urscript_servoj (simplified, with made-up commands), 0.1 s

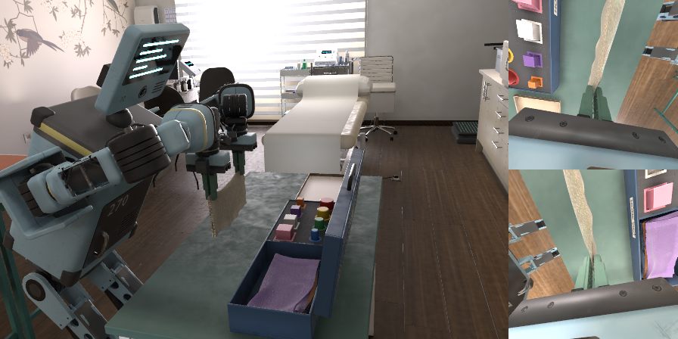R joints 141 14 -91 110 -69 87 7, 378 4 214, 0 0 -100, 100 -4 0, 6. L joints 144 53 -96 127 -69 93 -19, 388 216 212, -1 0 -100, -100 4 1, 4. Torso joints 375. Base. Camera 850 -1016 654, -30 90 -32, 95 30 -7
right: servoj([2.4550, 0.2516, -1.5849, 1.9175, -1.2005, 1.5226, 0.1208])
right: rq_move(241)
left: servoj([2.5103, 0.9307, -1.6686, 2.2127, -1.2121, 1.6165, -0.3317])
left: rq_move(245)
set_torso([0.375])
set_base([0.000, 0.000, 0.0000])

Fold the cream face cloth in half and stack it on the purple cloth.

right: servoj([2.4513, 0.2978, -1.5843, 1.9368, -1.2033, 1.5335, 0.0962])
right: rq_move(238)
left: servoj([2.5071, 0.8784, -1.6625, 2.1919, -1.2144, 1.6090, -0.2935])
left: rq_move(255)
